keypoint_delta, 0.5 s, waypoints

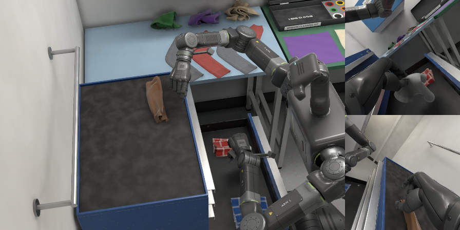R -32 1235 1300, -8 92 -37, -19 -38 -90, 28, tips 15 18 124, 15 76 125, 7 44 75, -10 41 66, -21 39 60. L 200 1512 1262, -6 88 46, 12 47 -88, 3, tips 16 -36 125, 23 -56 127, 4 -54 127, -12 -47 122, -28 -49 110. Base. Camera 2286, -4 72 70, 100 6 0

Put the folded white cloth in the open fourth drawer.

R500500500499499496501502504t500500500i500500500m500500500r500500500l500500500 L526555525499494511500497503t501480492i498515495m501507496r500499499l500500500 B500500500
